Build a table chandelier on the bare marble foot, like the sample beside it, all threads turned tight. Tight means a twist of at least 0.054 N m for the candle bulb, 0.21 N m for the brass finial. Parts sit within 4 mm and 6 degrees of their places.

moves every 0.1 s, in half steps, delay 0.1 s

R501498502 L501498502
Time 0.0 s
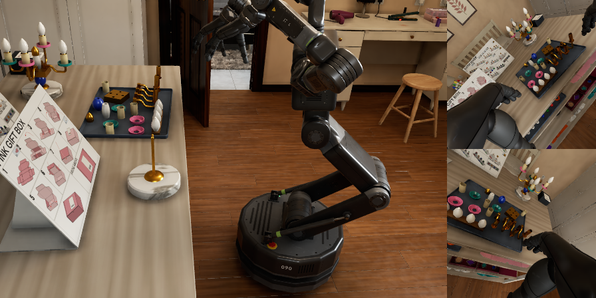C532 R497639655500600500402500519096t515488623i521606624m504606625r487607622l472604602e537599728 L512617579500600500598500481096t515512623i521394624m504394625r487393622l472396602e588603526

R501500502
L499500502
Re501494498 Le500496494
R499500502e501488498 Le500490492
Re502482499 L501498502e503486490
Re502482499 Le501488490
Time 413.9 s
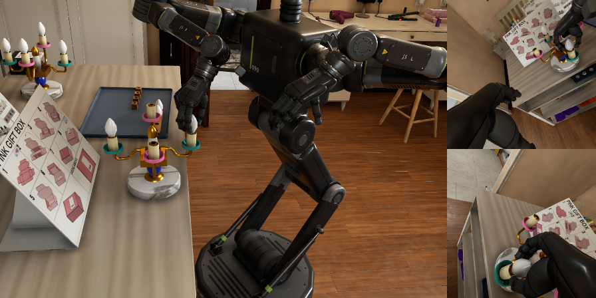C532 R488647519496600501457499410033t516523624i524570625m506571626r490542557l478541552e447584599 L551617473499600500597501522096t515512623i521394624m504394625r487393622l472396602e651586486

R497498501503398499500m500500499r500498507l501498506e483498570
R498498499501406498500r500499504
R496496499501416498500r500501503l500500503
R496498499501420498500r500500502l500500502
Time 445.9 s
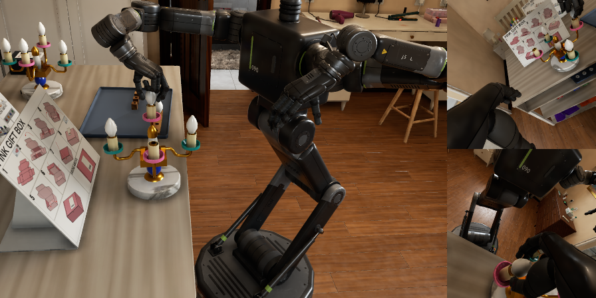C532 R455637542501600497600499499029t515525625i523569625m506569625r490541565l478539559e441597615 L551617473499600500597501522096t515512623i521394624m504394625r487393622l472396602e651586486

Rt500502499i500499500m500499500
Rt501507498i500498499m500498499l500500499
Rt501512497i499496499m500496498r500500497l501500497
Rt501514497i499494499m500494498
R499498502500506500500i499494499r500500497
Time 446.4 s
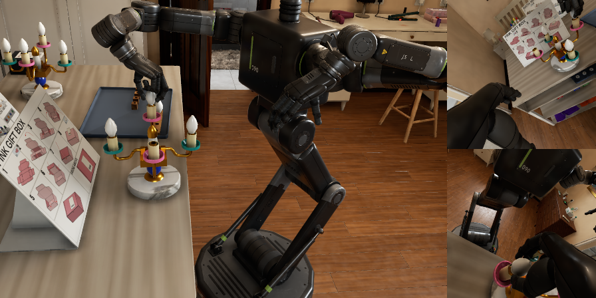C532 R455637542501600497600499499026t515527624i523567625m506568625r490540563l479539557e441597615 L551617473499600500597501522096t515512623i521394624m504394625r487393622l472396602e651586486

R499498502500538500500i499493498r500500497l501501498
R499500504501578498500l501501498e498498575
R496500505499604496500m500494498r500500497l500500498
R497500503499610496500r500501497l500500498e508486602
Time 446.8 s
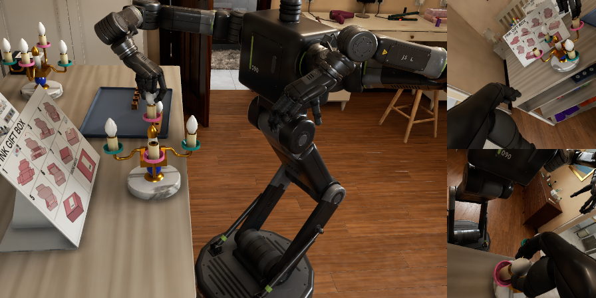C532 R455637543501600497590498457026t515527624i523567625m506567625r490540560l479540555e441597627 L551617473499600500597501522096t515512623i521394624m504394625r487393622l472396602e651586486

R499500502499610496500
R499498502501610496500r500501497l500501498
R500498500499602497500e521458564
R498498499499594497500
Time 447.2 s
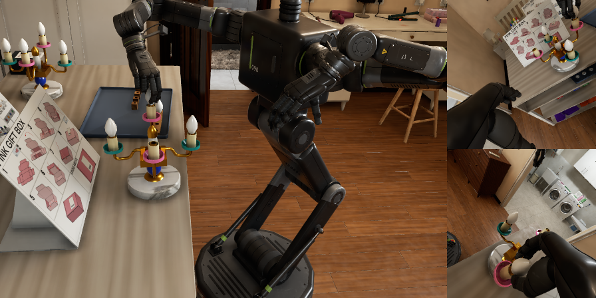C532 R455637543501600497538497407026t515527624i523567625m506567625r490541557l479541552e444591642 L551617473499600500597501522096t515512623i521394624m504394625r487393622l472396602e651586486

R499498502499586497500r500501499l500501499
R499498502501584496500e514454509
R498498499501584496500
R498498499501586496500e509444478
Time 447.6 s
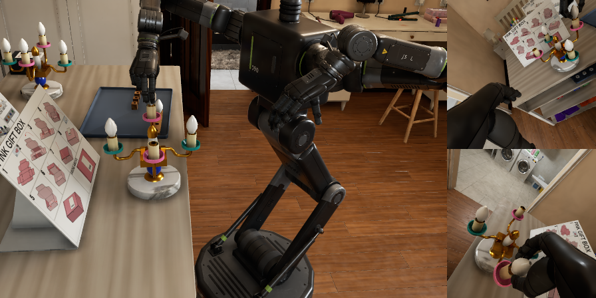C532 R455637543501600497481497402026t515527624i523567625m506568625r490542556l478542551e447582645 L551617473499600500597501523096t515512623i521394624m504394625r487393622l472396602e651586486

R497500501501590498500
R497500501501594498500
R497498501501602496500
R497498501501608496500e504456400
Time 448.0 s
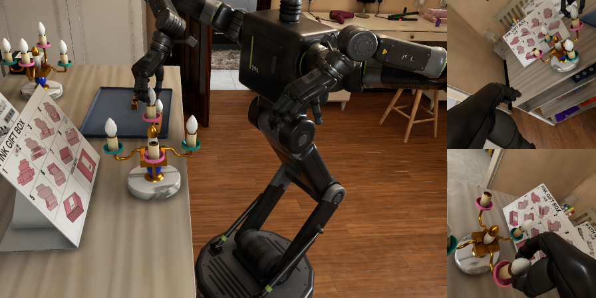C532 R455637543501600497426498433026t515527624i523567625m506568625r490542556l478542551e447574635 L552617473499600500597501522096t515512623i521394624m504394625r487393622l472396602e651586486

R498500499501612496500
R497500501501612496500e517462385
R497500501501610496500
R497500503501612496500
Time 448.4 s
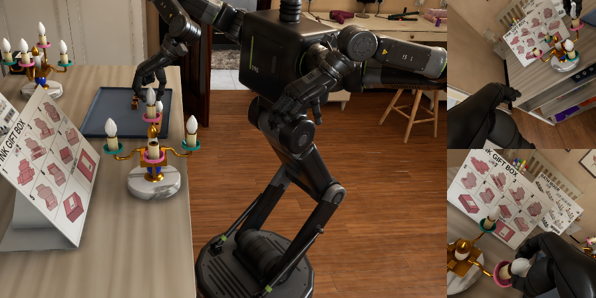C532 R455637542501600496400501502026t515527624i523567625m506567625r490542556l478542551e450567613 L551617473499600500597501522096t515512623i521394624m504394625r487393622l472396602e651586486

R497500503501612496500e526486410
R497500503501610496500e540468418
R497498503501610496500e542466430
R499498502501600496500
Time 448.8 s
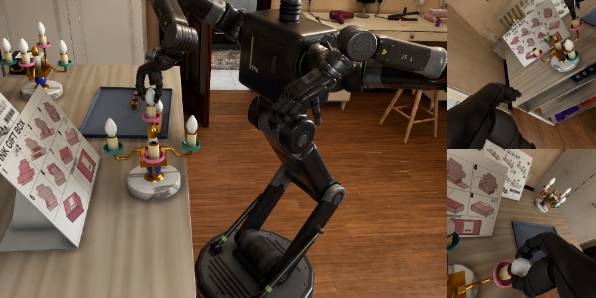C532 R455638542501600496429503571026t515527624i523567625m506567625r490542556l478542551e456563597 L551617473499600500597501522096t515512623i521394624m504394625r487393622l472396602e650586486

R499498502501560498500
R499500504501522498500
hold
R499498504
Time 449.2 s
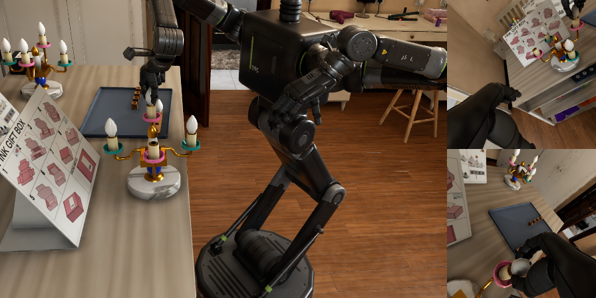C532 R455638542501600497451503587026t515526625i523567625m506567625r490542556l478542551e457563594 L551617473500600500597501522096t515512623i521394624m504394625r487393622l472396602e650586485

Rt501512497i500495499r499501499
R499498502500498500500t500505499i500498500m500498500r500501500
R499498504500496500500t500499500i500501500m500501500r500499500
R497498503500486500500m500501500r500499500
R497500501499476502500t500499500i500502500m500502500
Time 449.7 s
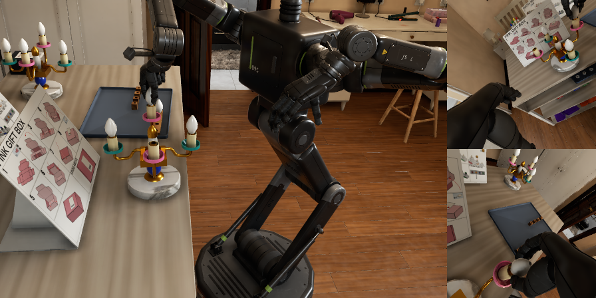C532 R455638543501600497450503586028t515525625i524568625m506568625r490542556l478542551e457563594 L551617473499600500597501522096t515512623i521394624m504394625r487393622l472396602e650586486

R497500501497446501500t500499500i500503500m500503500e501484522
R499500502499412502500t500497500i500504500m500504500
R499498504499390504500t500497500i500502500m500502500
R499498504499382504500
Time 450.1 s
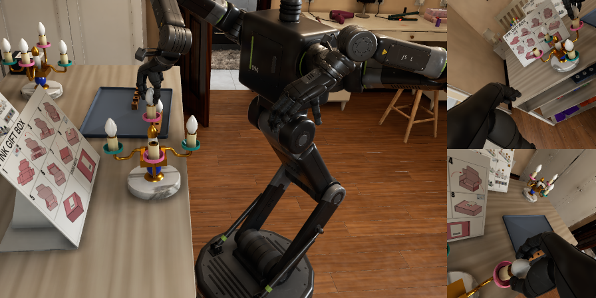C532 R455638542501600497418502556034t515522625i524571625m506571625r490542556l478542551e456560602 L551617473499600500597501522096t515512623i521394624m504394625r487393622l472396602e650586486

R499498502497382503500r500498503l501498502e480502592
R498498499499382504500i500501500m500501500r500499506l501497503
R497500501499382504500r500499505l500498505e480524611
R497500501499382504500
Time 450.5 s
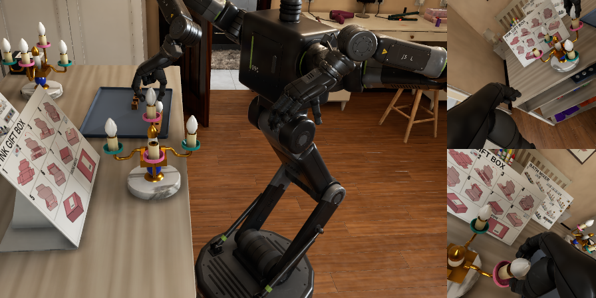C532 R455637542501600497402500479036t515521625i524572625m506572625r490540560l479539554e452563622 L551617473499600500597501522096t515512623i521394624m504394625r487393622l472396602e651586486

R499500502497388503500r500500502l500500503
R497500501497396503500r500500502e497538592
R496500501499404502500r500500502l501500502
R496498501499412502500r500500502e503522549
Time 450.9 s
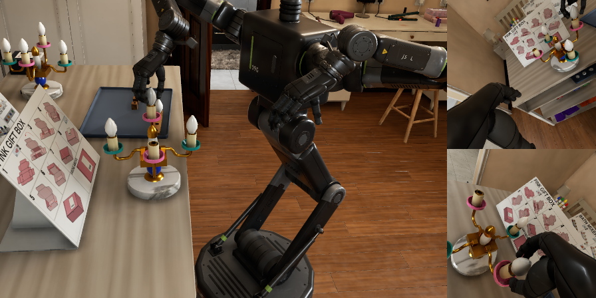C532 R455638543500600497443498418037t515521625i524572625m506572625r490540563l478539557e450570640 L551617473499600500597501522096t515512623i521394624m504394625r487393622l472396602e651586486

R496500501497422501500r500500502l501500502
R496500499497424501500r500500502l500500501e486550523
R496500499497422503500e475580511
R496500501499420504500e472592497
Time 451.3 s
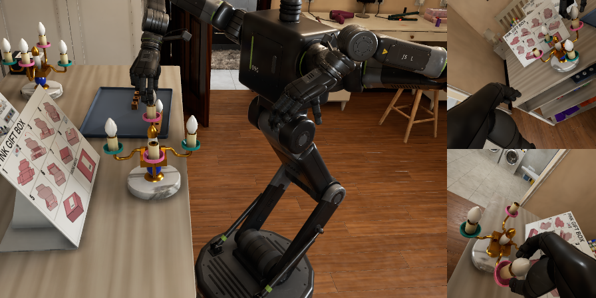C532 R455637543501600497495497400037t515521625i524572625m506572625r490540566l479539559e448580645 L552617473499600500597501522096t515512623i521394624m504394625r487393622l472396602e651586486

R496500501499412504500e470600475
R497500501501398503500e472586451
R498500499499386504500
R498500499499382504500
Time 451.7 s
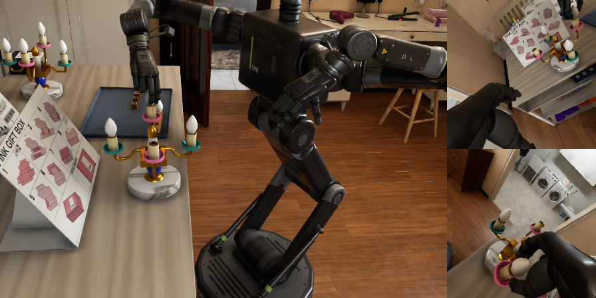C532 R455637543501600497555497417037t515521625i524572625m506572625r490540566l479539559e442596637 L551617473499600500597501522096t515512623i521394624m504394625r487393622l472396602e651586486

R499500497499382504500e487514399
R500500500499380504500
R500498500499398504500e500492405
R500498500499438502500
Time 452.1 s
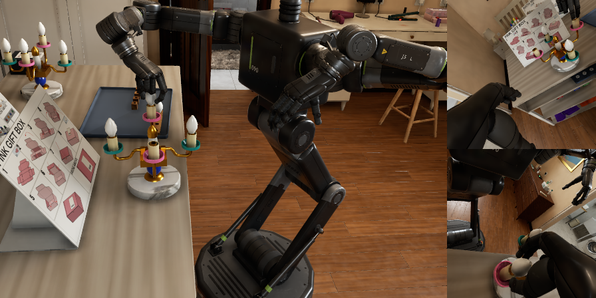C532 R455638543501600496598498482037t515521625i524572625m506573625r490540566l479539559e441599618 L551617473499600500597501522096t515512623i521394624m504394625r487393622l472396602e651586486

R497498501
hold
hold
hold
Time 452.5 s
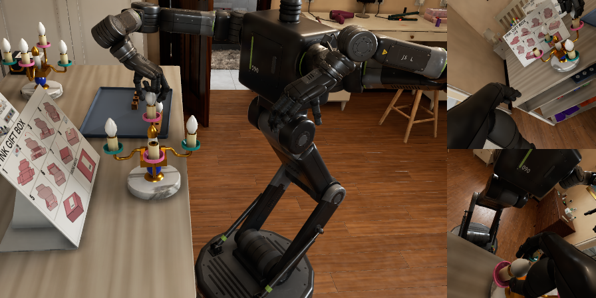C532 R455637542501600496600498499037t515521625i524572625m506573625r490540566l479539559e441598615 L551617473499600500597501522096t515512623i521394624m504394625r487393622l472396602e650586486

hold
Rt500506500i500496500m500496500
Ri500495500m500495500
Rt500506500m500495500
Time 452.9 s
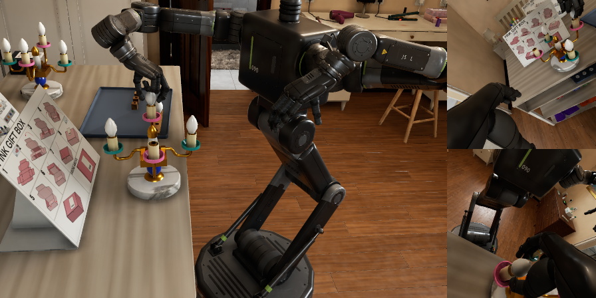C532 R455637542501600497600499499032t515524625i524570625m506571625r490540566l479539559e441598615 L551617473499600500597501522096t515512623i521394624m504394625r487393622l472396602e651586486

Rt500501500i500495500m500495500
Rt500503499i500499500m500499500
Rt500511497i499496499m500496498r500500499l500501499
Rt501520494i499494498m500493497r500500497l501500497
Rt502522493i499491497m499491496l501501497
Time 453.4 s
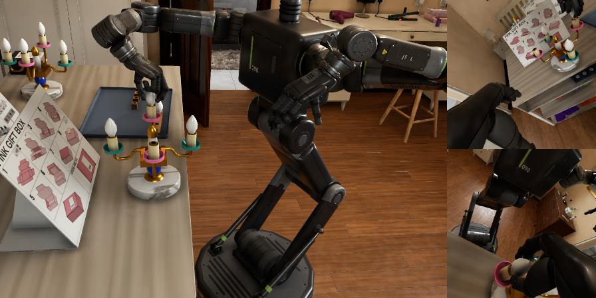C532 R455637542501600497600499499026t515527624i524567625m507568625r490540565l479539558e441598615 L551617473499600500597501522096t515512623i521394624m504394625r487393622l472396602e651586486

R499500502500516500500t502520494r500500497
R499500502500554500500i499490497m499490496r500500497l501500498e499494548
R499500504501588498500l500500498
R499500504501606496500m500491497r500500497l500500498e505490601
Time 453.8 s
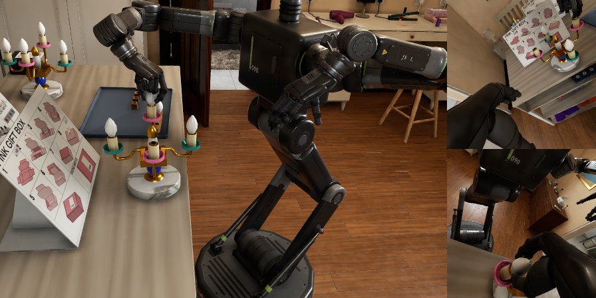C532 R455638542500600497595499468025t515527624i524567625m506567625r490540561l479540555e441597624 L551617473499600500597501523096t515512623i521394624m504394625r487393622l472396602e651586486

R497500503499608496500
R497498501499608496500i498491498r500501497l500501498e515476587
R499498502499606496500
R500498500499598497500e521452558
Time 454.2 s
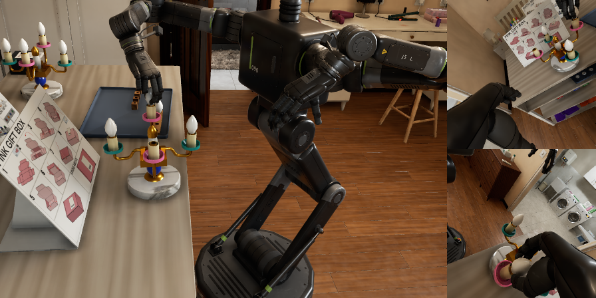C532 R455638543501600497548497413025t515528624i524567625m506567625r490541558l479541553e443593641 L551617473499600500597501522096t515512623i521394624m504394625r487393622l472396602e651586486

R499500502499592497500r499501498l500501498
R497500501501588498500
R497500501501586496500
R498498499501584496500r500502499e510448489
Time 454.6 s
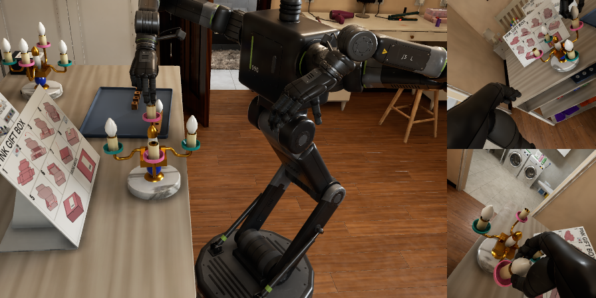C532 R455638543500600497489497401025t515528624i524567625m506567625r490542556l478542551e447584646 L552617473499600500597501522096t515512623i521394624m504394625r487393622l472396602e651586486

R498498499501588496500
R498500499501590496500
R497500501501598496500
R497500501501604496500e502454412
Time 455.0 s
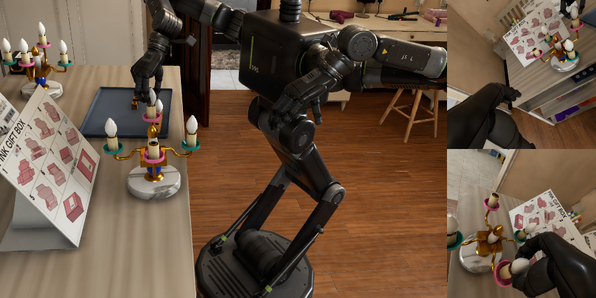C532 R455638543501600497434498425025t515528624i524567625m506567625r490543556l478542551e447576638 L551617473499600500597501522096t515512623i521394624m504394625r487393622l472396602e651586486

R498500499501610496500
R497498501501608496500
R497498501501588498500
R497500501501560498500e509484442
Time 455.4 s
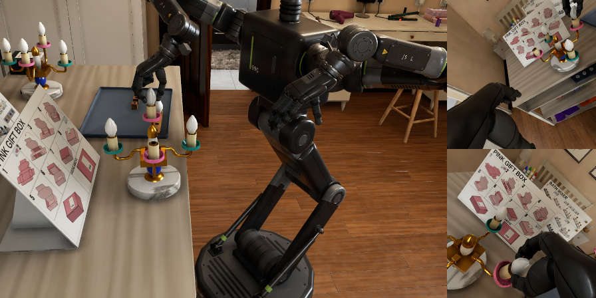C532 R455638542501600496401500484025t515528624i524567625m506567625r490543556l478542551e448569618 L552617473499600500597501522096t515512623i521394624m504394625r487393622l472396602e651586486

R497500503501542498500
R497500503501536498500
R497500503501534498500
R499498504501534498500
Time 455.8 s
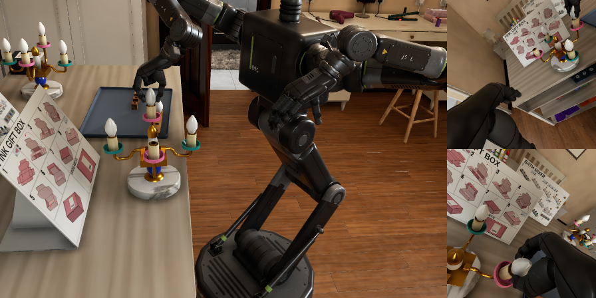C532 R455638542500600496401501511025t514528624i524567625m506567625r490543556l478542551e450568611 L551617473499600500597501522096t515512623i521394624m504394625r487393622l472396602e650586486

R499498504501528498500
R497498503501520498500
R499500504500496500500
R499500504t507520494
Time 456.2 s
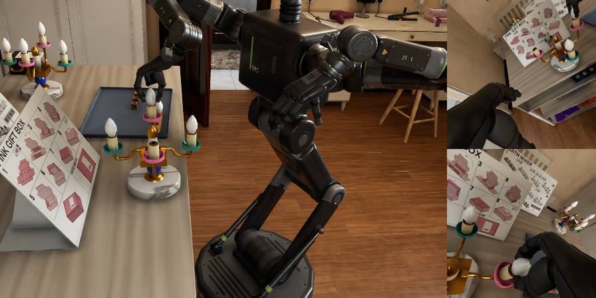C532 R455638542500600496403501523024t512528624i524566625m506568625r490543556l478542551e450568608 L551617473499600500597501523096t515512623i521394624m504394625r487393622l472396602e651586486

hold
hold
hold
Rt505514497i499493498m500493498
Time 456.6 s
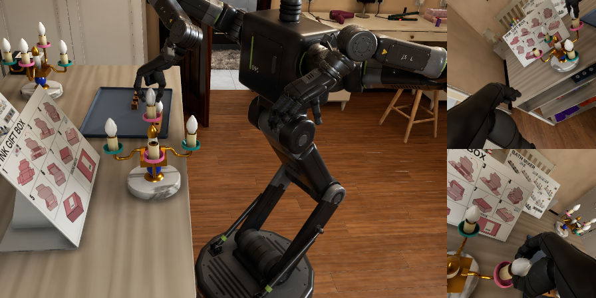C532 R455638542500600496402501520024t513528624i524566625m506567625r490543556l478542551e450568609 L551617473499600500597501522096t515512623i521394624m504394625r487393622l472396602e651586486

Rt501504499i500498499m500498499
Rt500499500i500501500m500501500
Rt500499500i500502500
Rt500498500i499502500m500502500
Rt500498500i499502500m500503500
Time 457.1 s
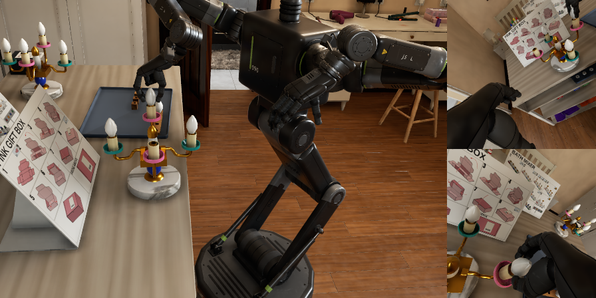C532 R455638543500600496402501520028t513526624i525569625m506569625r490543556l478542551e450568609 L551617473499600500597501522096t515512623i521394624m504394625r487393622l472396602e650586486

Rt500493500i499506500m500506500r500499502l500499501
Rt501489500i500513500m500511500r500498504l500499504
Rt502490500i500510500m500508500r500497505l500499503
R497498501i500505500m500505500r500499506l501499505
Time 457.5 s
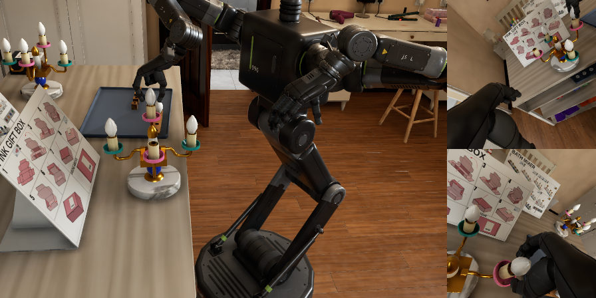C532 R455638543500600496402501520046t513517624i524578625m506578625r490542559l478540553e450568609 L551617473499600500597501522096t515512623i521394624m504394625r487393622l472396602e651586486

hold
Rr500501503l500500503
Rr500500502l500500502
Rr500500502l500500502
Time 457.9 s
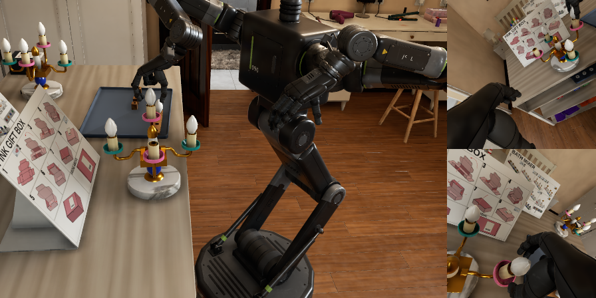C532 R455638543500600496402501520052t515513624i524580625m506580625r490541564l478540558e450568609 L551617473499600500597501522096t515512623i521394624m504394625r487393622l472396602e651586486

R497496501
R497486501r500499501
R497472501l501499501
R495454503500498500500
R489442507500494500500
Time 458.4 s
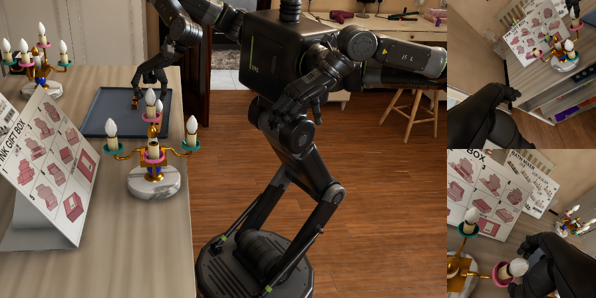C532 R455634542500600496402501519052t515513624i524580625m506580625r490540566l479539559e451566610 L551617473499600500597501522096t515512623i521394624m504394625r487393622l472396602e651586486

R473440518500482500500
R455448529500470500500
R446464537500462500500e495504591
R445480539500460500500e497514592
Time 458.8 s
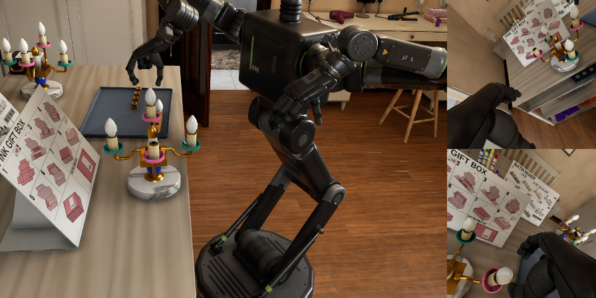C532 R449623546501600497400501505052t515513624i524580625m506580625r490540566l479539560e450565624 L552617473499600500597501522096t515512623i521394624m504394625r487393622l472396602e651586486

R448492537500458500500
R450498536500460500500
R454500537500460500500
R456504538500460500500
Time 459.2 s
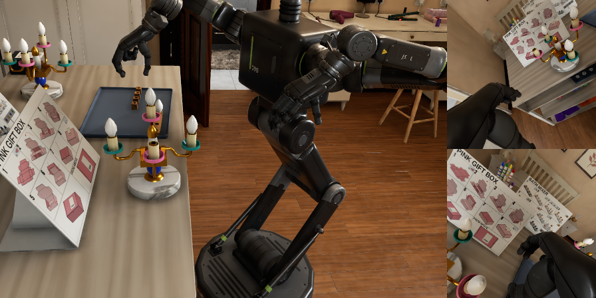C532 R439622554502600497403501478052t515513624i524580625m506580625r490540566l479539560e450571641 L551617473499600500597501522096t515512623i521394624m504394625r487393622l472396602e651586486

R460508539500458500500
R462510538499460502500
R464512539499460502500
R467512537500460500500
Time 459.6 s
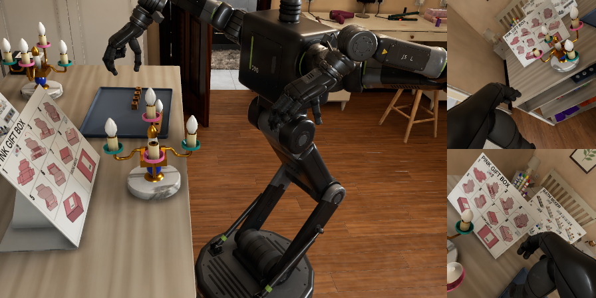C532 R432623561502600498413501451052t515513624i524580625m506580625r490540566l479539560e452580655 L551617473499600500597501522096t515512623i521394624m504394625r487393622l472396602e651586486

R470514539500458500500e519532557
R472514539500458500500
R475516538500458500500
R477520539500460500500
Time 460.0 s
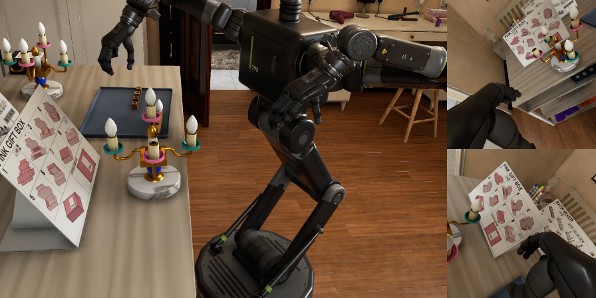C532 R426626569503600498430501429052t515513624i524580625m506580625r490540566l479539560e455586666 L551617473499600500597501522096t515512623i521394624m504394625r487393622l472396602e651586486

R481518538499460502500
R483520539499460502500
R487520540500458500500
R489522541502458501500
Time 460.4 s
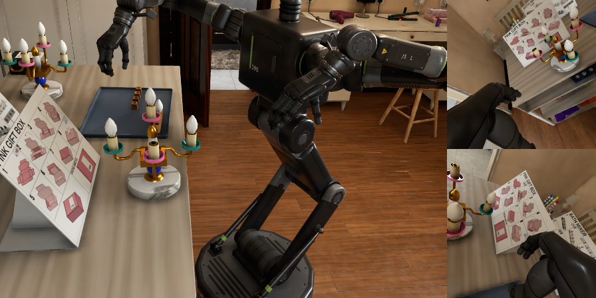C532 R423630577502600499452500412052t515513624i524580625m506580625r490540566l479539560e459592672 L551617473499600500597501522096t515512623i521394624m504394625r487393622l472396602e651586486

R491522539502458501500
R494524538499458502500
R498522539500460500500
R499524540500460500500
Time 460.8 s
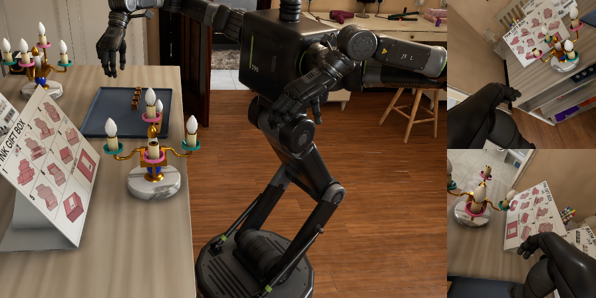C532 R422635585502600500479500402052t515513624i524580625m506580625r490540566l479539560e461596676 L551617473499600500597501522096t515512623i521394624m504394625r487393622l472396602e651586486

R502524539500460500500
R504526539499458502500
R508528540500458500500
R510528541500458500500
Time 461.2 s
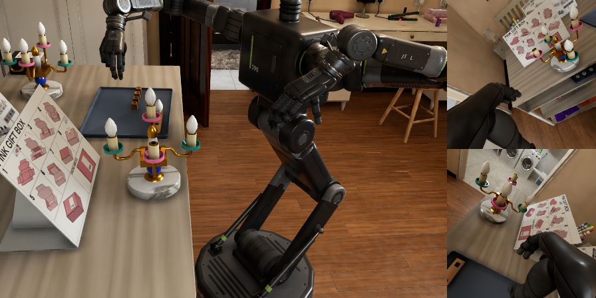C532 R423640593501600500506500400052t515513624i524580625m506580625r490540566l479539560e463599678 L551617473499600500597501522096t515512623i521394624m504394625r487393622l472396602e651586486

R514528540500460500500
R517528539500460500500
R518530540502460501500
R520532540502458501500
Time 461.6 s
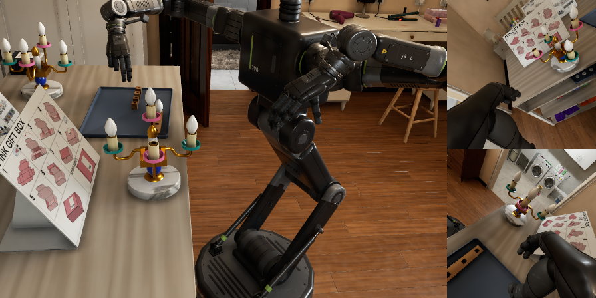C532 R426645601501600500534499406052t515513624i524580625m506580625r490540566l479539560e464601680 L551617473499600500597501522096t515512623i521394624m504394625r487393622l472396602e651586486

R524532542500458500500
R527532540500460500500
R529534541500460500500
R532536542500460500500
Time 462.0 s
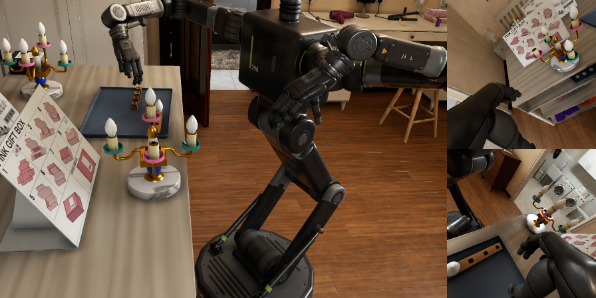C532 R431652610501600500559500419052t515513624i524580625m506580625r490540566l479539560e466602682 L551617473499600500597501522096t515512623i521394624m504394625r487393622l472396602e651586486

R535538541500460500500
R537540542500460500500
R539542540500460500500
R541546541500460500500
